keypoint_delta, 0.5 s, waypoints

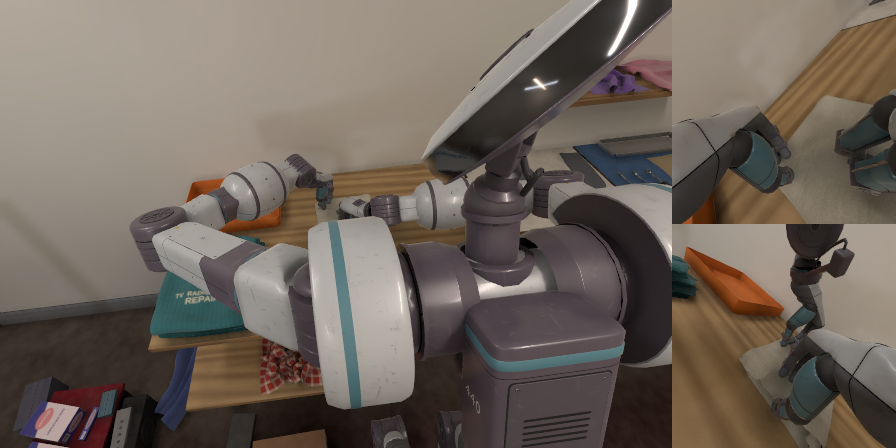R -7 852 839, -12 97 21, -51 -24 83, 38, tips 21 29 153, 30 87 154, 6 87 154. L -96 847 965, 0 100 0, -33 0 -94, 14, tips 21 -41 153, 30 -75 154, 6 -75 154. Base. Camera 1660, -5 71 71, 100 6 0

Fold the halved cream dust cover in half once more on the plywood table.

R501501500501502498497499505t501500500i500500500m500500500 L499506499498501495501501504t500499500i500501500m499500500 B500500500
